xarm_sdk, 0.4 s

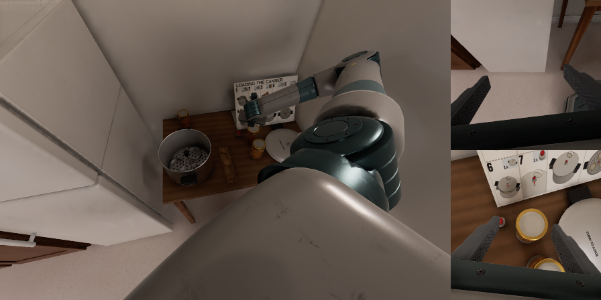R 463 -612 946, 28 -46 -84, -85 -53 0, 90. L 315 373 921, 61 -27 -75, -40 -92 0, 128. Base. Head -44 56. Camera 102 -52 1635, 40 -39 -83, -70 -71 0
right.set_servo_cartesian([463.2, -611.7, 945.9, -179.7, -32.5, -58.4])
right.set_gripper_position(600)
left.set_servo_cartesian([314.6, 373.3, 920.7, -179.7, -41.8, -23.9])
left.set_gripper_position(850)
base.move(0.0, 0.0, 0.0)
head.move(-44.4, 55.8)

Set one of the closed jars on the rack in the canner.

right.set_servo_cartesian([456.3, -629.2, 928.1, -179.8, -34.0, -63.9])
left.set_servo_cartesian([314.8, 373.1, 920.7, -179.7, -41.9, -23.9])
